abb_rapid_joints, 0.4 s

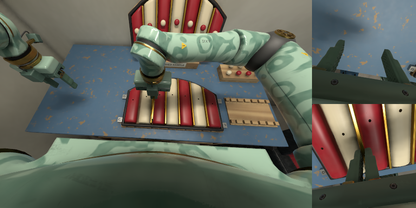R joints 90 9 -86 113 -139 119 64, 358 22 102, 0 -1 -100, -1 -100 1, 6. L joints 85 85 -74 127 124 -110 78, 375 379 126, 0 0 -100, 0 -100 0, 68. Torso joints 266. Base. Head 3 66. Camera 156 3 471, 41 2 -91, 5 -100 0
T_ROB_R: MoveAbsJ [90.3,9.1,-86.0,113.2,-139.1,119.3,63.5], vmax, fine, tool0;
T_ROB_R: g_MoveTo 5.9;
T_ROB_L: MoveAbsJ [84.6,85.2,-74.1,127.5,124.4,-110.4,77.6], vmax, fine, tool0;
T_ROB_L: g_MoveTo 67.7;
Set_torso [266.0];
Set_base [0.0,0.0,0.0];
Set_head [3.0,65.9];

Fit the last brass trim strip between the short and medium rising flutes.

T_ROB_R: MoveAbsJ [87.5,-2.7,-88.9,99.4,-141.0,115.0,63.7], vmax, fine, tool0;
T_ROB_R: g_MoveTo 0.0;
T_ROB_L: MoveAbsJ [84.7,85.2,-74.1,127.5,124.5,-110.4,77.7], vmax, fine, tool0;
Set_base [-0.1,-0.1,0.0];
